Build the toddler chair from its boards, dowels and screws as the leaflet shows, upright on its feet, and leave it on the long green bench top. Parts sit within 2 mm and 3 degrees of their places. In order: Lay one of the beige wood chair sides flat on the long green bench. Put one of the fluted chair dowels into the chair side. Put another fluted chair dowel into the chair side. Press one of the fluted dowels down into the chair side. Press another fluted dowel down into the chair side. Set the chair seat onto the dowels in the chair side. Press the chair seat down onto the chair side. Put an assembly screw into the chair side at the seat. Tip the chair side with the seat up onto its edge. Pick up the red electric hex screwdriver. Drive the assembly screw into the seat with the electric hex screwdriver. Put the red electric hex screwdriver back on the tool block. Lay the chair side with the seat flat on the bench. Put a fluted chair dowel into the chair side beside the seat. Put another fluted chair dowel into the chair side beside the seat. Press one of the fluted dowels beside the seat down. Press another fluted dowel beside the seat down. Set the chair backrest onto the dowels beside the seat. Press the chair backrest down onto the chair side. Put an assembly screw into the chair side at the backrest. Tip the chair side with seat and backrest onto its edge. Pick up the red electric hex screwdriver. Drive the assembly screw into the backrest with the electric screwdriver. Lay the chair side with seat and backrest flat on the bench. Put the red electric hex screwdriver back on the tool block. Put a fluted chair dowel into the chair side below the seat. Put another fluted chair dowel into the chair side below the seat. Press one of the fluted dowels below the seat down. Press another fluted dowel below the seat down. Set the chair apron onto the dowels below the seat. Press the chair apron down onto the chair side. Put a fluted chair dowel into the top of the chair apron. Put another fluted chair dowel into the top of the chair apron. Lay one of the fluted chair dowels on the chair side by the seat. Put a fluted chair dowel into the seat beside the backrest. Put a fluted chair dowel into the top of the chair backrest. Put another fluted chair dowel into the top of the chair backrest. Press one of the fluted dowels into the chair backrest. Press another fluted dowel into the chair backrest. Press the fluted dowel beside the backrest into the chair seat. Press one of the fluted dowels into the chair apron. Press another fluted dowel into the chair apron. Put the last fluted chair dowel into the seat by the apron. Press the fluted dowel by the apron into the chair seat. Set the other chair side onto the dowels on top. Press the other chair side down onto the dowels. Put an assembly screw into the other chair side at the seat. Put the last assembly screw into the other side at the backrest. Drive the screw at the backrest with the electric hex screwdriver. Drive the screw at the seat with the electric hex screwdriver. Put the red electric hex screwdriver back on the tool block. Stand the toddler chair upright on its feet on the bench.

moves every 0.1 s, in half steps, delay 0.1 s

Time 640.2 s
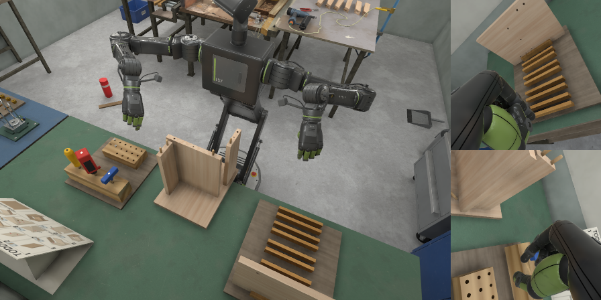C551 R418689430476597491535500406006t515532624i516562625m506543574r490540566l478539559e391652523 L577675386510599499517499599000t521456581i518453624m506457574r491460566l478461560e641652442

R423564525
R421564524
R421564524499500502500
R424564523
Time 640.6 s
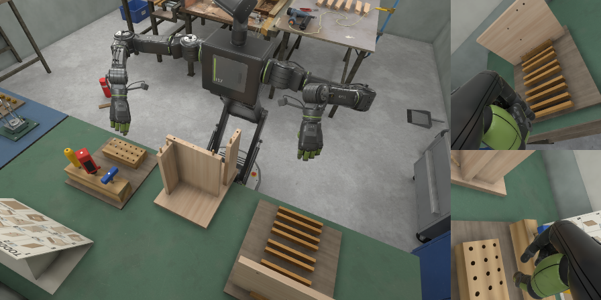C551 R403701434476597491535499406006t515532624i516562625m506543574r490540566l478539559e392656534 L577675386510599499517499599000t521456581i518453624m506457574r491460566l478461560e641652442

R424564523
R423564525
R421564524
R439548518e499500502
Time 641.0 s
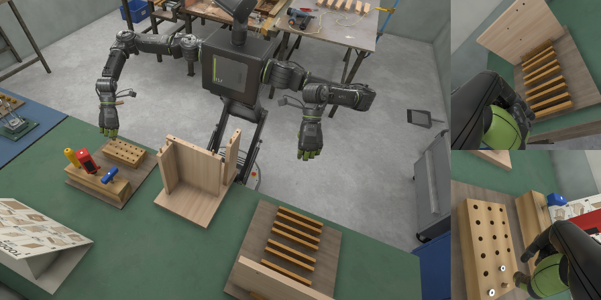C551 R384717440476597490535499406006t515532624i516562625m506543574r490540566l478539559e393658539 L577675386510599499517499599000t521456581i518453624m506457574r491460566l478461560e641652442

R472522510
hold
hold
hold
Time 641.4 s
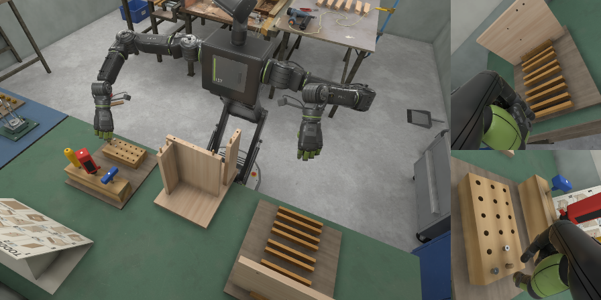C551 R378722441476597490535499406006t515532624i516562625m506543574r490540566l478539559e393658539 L577675386510599499517499599000t521456581i518453624m506457574r491460566l478461560e641652442

hold
hold
R503498499
hold
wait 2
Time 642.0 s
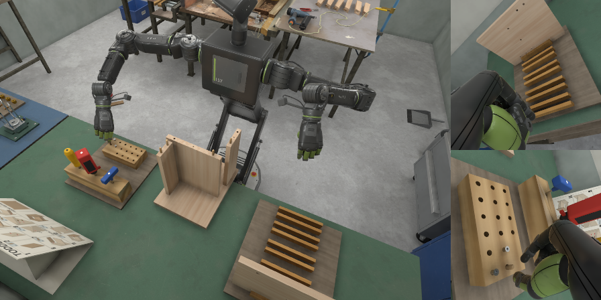C551 R379722441476597490535499406006t515532624i516562625m506543574r490540566l478539559e393658539 L577675386510599499517499599000t521456581i518453624m506457574r491460566l478461560e641652442

R501512498
R501526498
R502528501
R502522501
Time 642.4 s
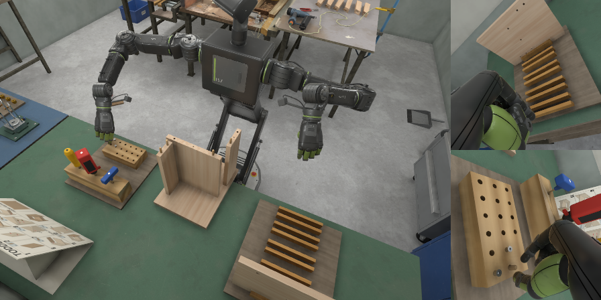C551 R379725441476597490535499406006t515532624i516562625m506543574r490540566l478539559e392659538 L577675386510599499517499599000t521456581i518453624m506457574r491460566l478461560e641652442

R502512501
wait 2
R499498502
Rt500505500i500496500
hold
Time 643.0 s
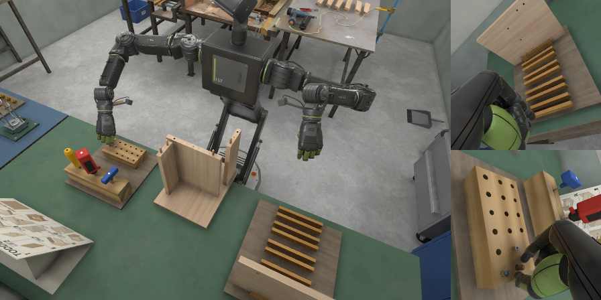C551 R379728441476596490535499406006t515532624i516562625m506543574r490540566l478539559e392659537 L577675386510599499517499599000t521456581i518453624m506457574r491460566l478461560e641652442

Ri500496500
Rt500504500i501496500
Rt500504500i501496500
Rt500501500i500499500
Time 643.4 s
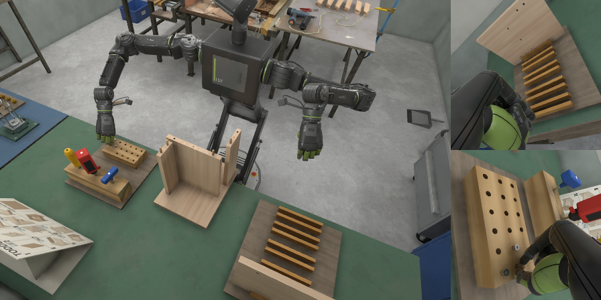C551 R379728441476596490535499406000t515537624i516558625m506543574r490540566l478539559e392659537 L577675386510599499517499599000t521456581i518453624m506457574r491460566l478461560e641652442

Rt500504498i500496498m500500499r500500499
Rt500505498i500494498m500500497r500500497l501500497
Rt500506498i501494498
Rm500500497r500500497
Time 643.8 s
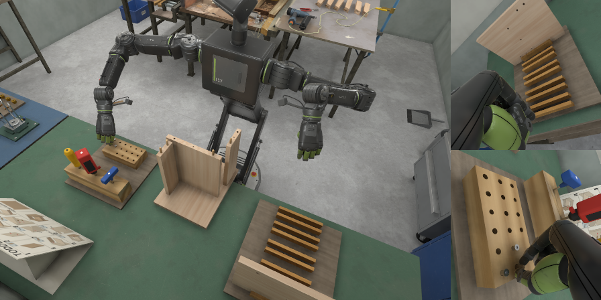C551 R379728441476597490535499406000t515537624i516557625m506543573r490540565l479539558e392659537 L577675386510599499517499599000t521456581i518453624m506457574r491460566l478461560e641652442

Rm500500497r500500497l500501498
Rm500500497
hold
Rm500501498r500501498l500501498
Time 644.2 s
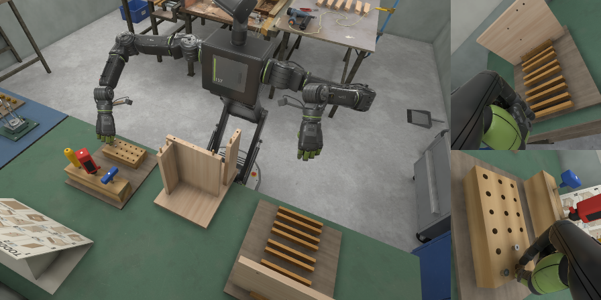C551 R379728441476597490535499406000t515537624i516556625m506544568r490540561l479540555e392659537 L577675386510599499517499599000t521456581i518453624m506457574r491460566l478461560e641652442

hold
R500500500
hold
hold
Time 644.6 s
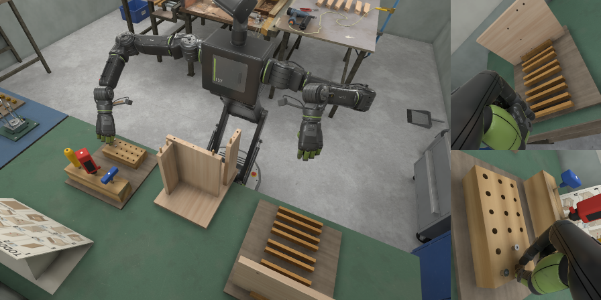C551 R379728441476596490535499406000t515537624i516556625m506545567r490541559l478541553e392660537 L577675386510599499517499599000t521456581i518453624m506457574r491460566l478461560e641652442

R501498503
R501492503
R499486502
R500488500t502506499
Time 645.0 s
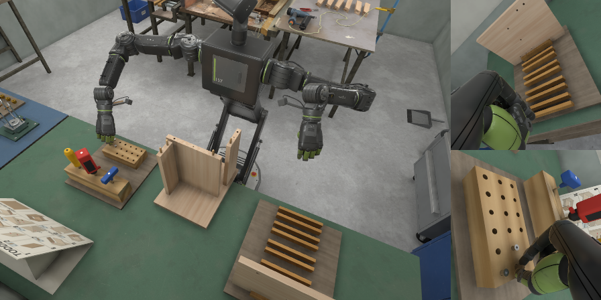C551 R379727441476597490535499406000t515537624i516556625m506545567r490541559l478541553e392659537 L577675386510599499517499599000t521456581i518453624m506457574r491460566l478461560e641652442

hold
hold
hold
R502478501t501508497i501494498m500500499
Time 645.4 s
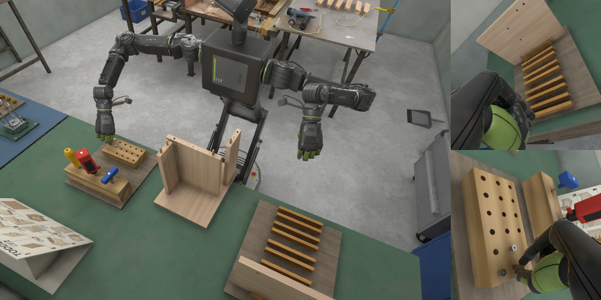C551 R379726441476597490535499406000t516537625i516556625m506545567r490541559l478541553e392659537 L577675386510599499517499599000t521456581i518453624m506457574r491460566l478461560e641652442

R504456501t501510496i501491497m500500498r500501498l500500499
R520446497500502500500m500500497
R544448492501504498500l500501498
R570450487501508498500m500500498r499501498
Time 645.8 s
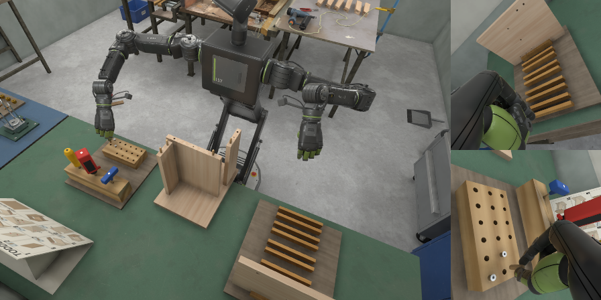C551 R382718440476597490534499406000t516538624i516556625m506545565r490542558l478541552e393658539 L577675386510599499517499599000t521456581i518453624m506457574r491460566l478461560e641652442

R588456484501510496500
R595456482500512496500
R595456482500512496500
R595456482501512496500
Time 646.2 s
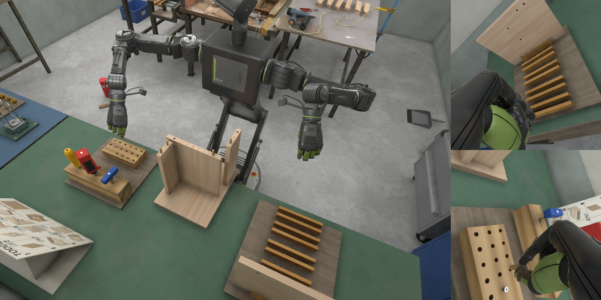C551 R400709437477597493527499404000t516538624i516556625m506545563r490543556l478542551e392657537 L577675386510599499517499599000t521456581i518453624m506457574r491460566l478461560e641652442

R597456483501510496500e493494454
R595456482500510496500e495490442
R595456482500512496500e498492430
R595458482501512496500e500492418
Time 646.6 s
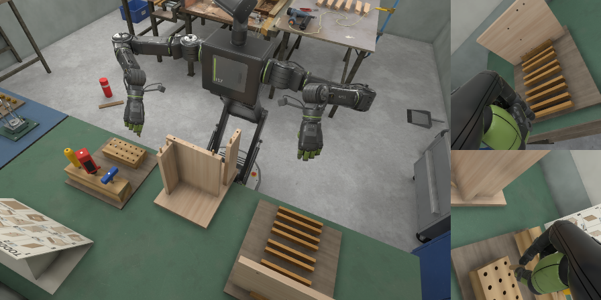C551 R421699433479598495519499402000t516538624i516556625m506545563r490543556l478542551e391655528 L577675386510599499517499599000t521456581i518453624m506457574r491460566l478461560e641652442

R595458484501512496500e503484411
R595458484501510496500
R595458484501510496500
R595456484499510497500
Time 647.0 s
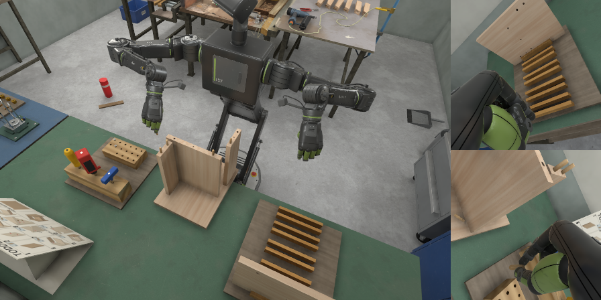C551 R441691429480598497510499401000t516538624i516556625m506545563r490543556l478542551e392653509 L577675386510599499517499599000t521456581i518453624m506457574r491460566l478461560e641652442

R595456484499508497500
R597458485e547460400
R596460487
R596460487500494500500
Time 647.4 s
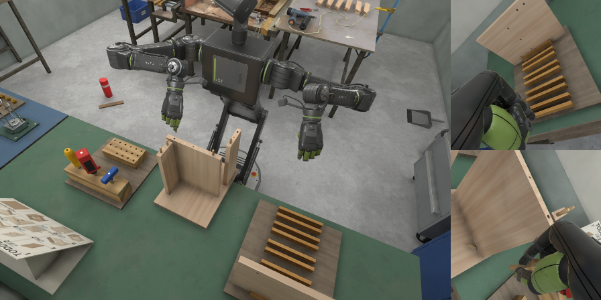C551 R462682425481598498506499400000t516538624i516556625m506545563r490543556l478542551e400646487 L577675385510599499517499599000t521456581i518453624m506457574r491460566l478461560e641652442

R596460487501490503500
R596458487499486502500
R596460487499484502500
R593462488499484504500
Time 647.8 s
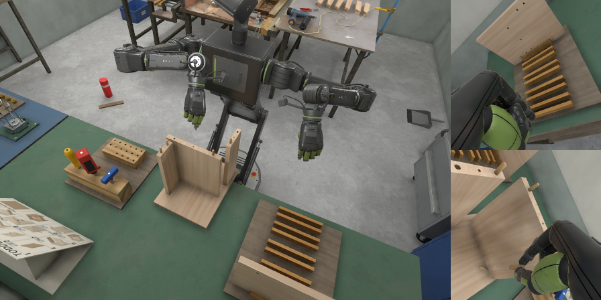C551 R483673421480598496514499401000t516538624i516556625m506545563r490543556l478542551e414638469 L577675386510599499517499599000t521456581i518453624m506457574r491460566l478461560e641652442

R594460486499484504500e580460450
R596460487499484504500
R595460489499484504500
R595462489497484503500
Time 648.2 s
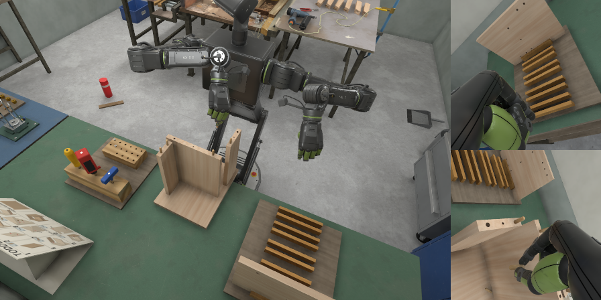C551 R504665417477597494525500403000t516538624i516556625m506545563r490543556l478542551e431630458 L577675386510599499517499599000t521456581i518453624m506457574r491460566l478461560e641652442

R589468488497484501500e581462481
R566494492499488502500e556462495
R536518495499492502500e532474500
R513520499e513490501
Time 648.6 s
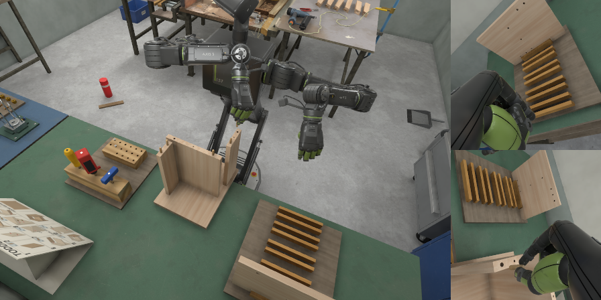C551 R521662414475596491535500406000t516538624i516556625m506545563r490543556l478542551e447622453 L577675386510599499517499599000t521456581i518453624m506457574r491460566l478461560e641652442

hold
hold
hold
Rt500509497i502490496m500500499
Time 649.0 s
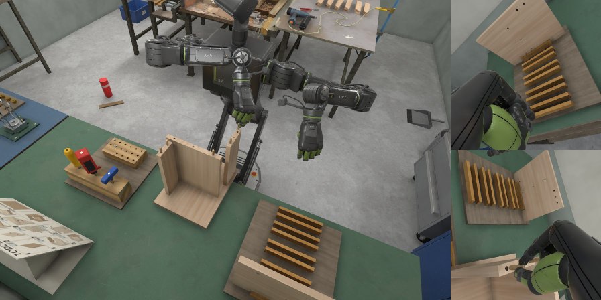C551 R521664414476597491535500407000t516538624i516556625m506545563r490543556l478542551e449621454 L577675386510599499517499599000t521456581i518453624m506457574r491460566l478461560e641652442

hold
R499498504
R498498506
hold
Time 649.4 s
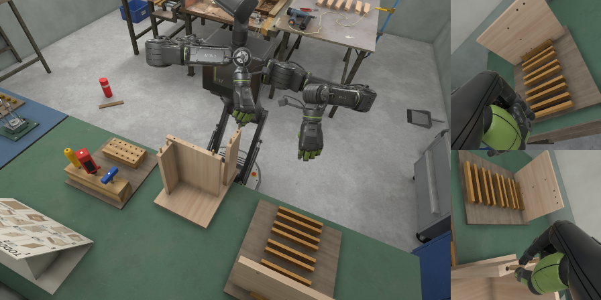C551 R522664414476597490536500407000t516538624i517556625m506545563r490543556l478542551e449621454 L577675386510599499517499599000t521456581i518453624m506457574r491460566l478461560e641652442

hold
hold
R496506500e502496501
R494514498e499494502
R496510500
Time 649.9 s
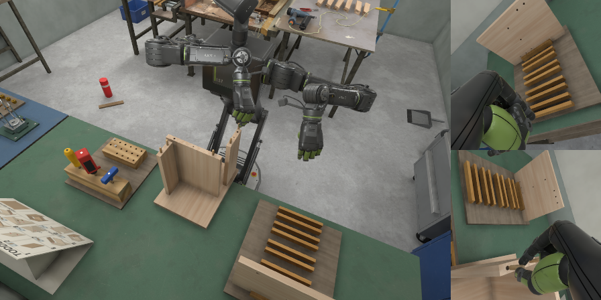C551 R521664414476597490535500407000t516538624i517556625m506545563r490543556l478542551e448621454 L577675386510599499517499599000t521456581i518453624m506457574r491460566l478461560e641652442

hold
hold
hold
R499500502e503494503
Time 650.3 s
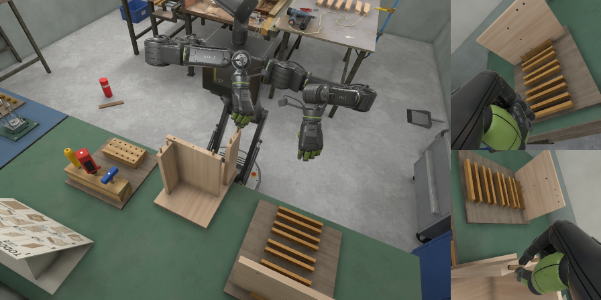C551 R521666414476597490535500406000t516538624i517556625m506545563r490543556l478542551e448620454 L577675386510599499517499599000t521456581i518453624m506457574r491460566l478461560e641652442

R497502501e504488506
R497504501e504486506
R499506502e505486504
R499510504e505488504
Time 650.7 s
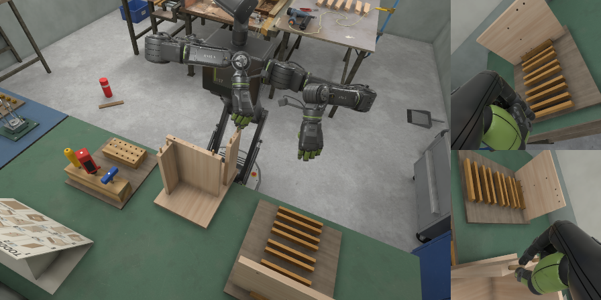C551 R521667413476597490535500406000t516538624i517556625m506545563r490543556l478542551e448618455 L577675386510599499517499599000t521456581i518453624m506457574r491460566l478461560e641652442

R499510504e505488504
R499506504e506494502
hold
hold
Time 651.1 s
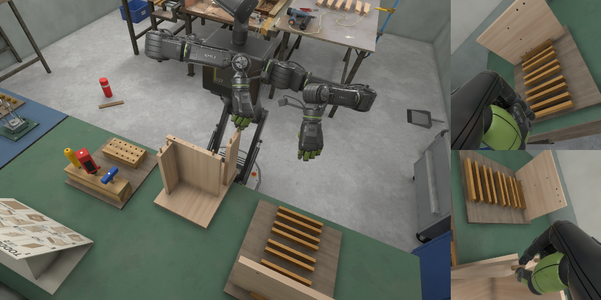C551 R521668413476597490535499406000t515538624i517556625m506545563r490543556l478542551e448616456 L577675386510599499517499599000t521456581i518453624m506457574r491460566l478461560e641652442

hold
Rt501505499i500495499
Rt500501500i500500501
Rt500498500i500502500
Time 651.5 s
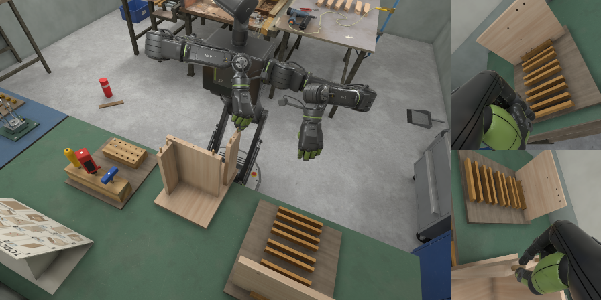C551 R521668413476597490535499406000t515538624i516557625m506545563r490543556l478542551e448616456 L577675386510599499517499599000t521456581i518453624m506457574r491460566l478461560e641652442

Rt500496500i500503499
Ri500503499
hold
Rt500498500m500500502r500498502l500499501
